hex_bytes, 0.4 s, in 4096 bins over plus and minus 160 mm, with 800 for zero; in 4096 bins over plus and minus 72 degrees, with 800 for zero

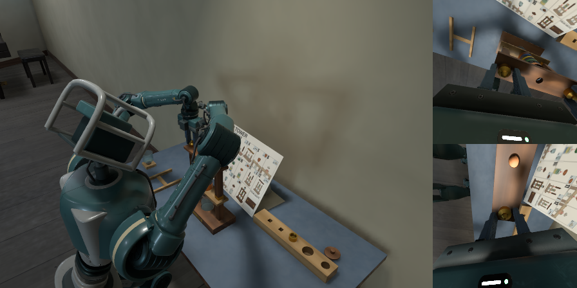R -8 602 877, 1 100 0, 52 0 85, 35. L -116 605 1023, 0 100 0, 70 0 -71, 35. Base. Camera 924, -1 51 86, 100 3 0

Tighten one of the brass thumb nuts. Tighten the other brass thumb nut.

8067FB80A7FC8032ACAF18018008008047FB2ADAD6800800800
